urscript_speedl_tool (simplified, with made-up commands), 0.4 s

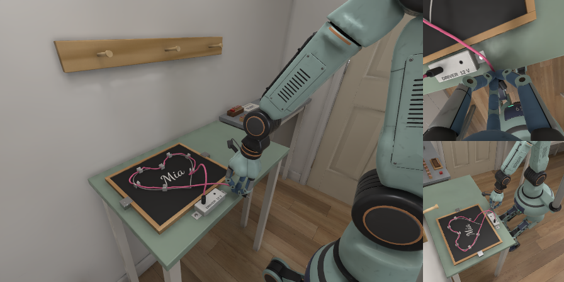R 93 454 485, -16 98 10, 99 16 -1, 0, tips 0 -4 147, 9 7 147, -6 4 144. Base. Camera 1271, 2 50 87, 100 -3 0

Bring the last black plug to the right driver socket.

speedl(in_tool([0.001, -0.046, -0.036, 0.00, -0.09, -0.17]), a=5)
rq_move(239)
set_thumb([0.000, 0.000, 0.000])
set_index([0.000, 0.000, 0.000])
set_middle([0.000, 0.000, 0.000])
set_base([0.000, 0.000, 0.000])
